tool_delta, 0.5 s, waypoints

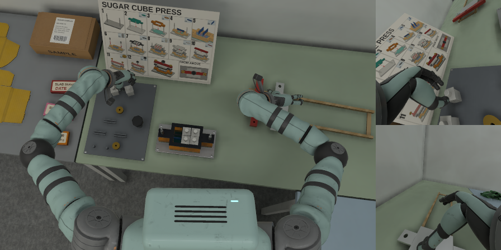R 347 1115 458, 32 77 55, 93 -17 -31, 81, tips 12 -17 100, 17 93 103, 3 96 102. L -228 1160 511, 0 100 0, -72 0 -69, 25, tips 12 -20 104, 20 -58 105, 5 -58 105. Base. Camera 1234, 0 96 29, 100 0 0

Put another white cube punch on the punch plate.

R500500500t500500500i500503498m500500500 L500498522500500500501t501501500i500500500m500500500 B500500500
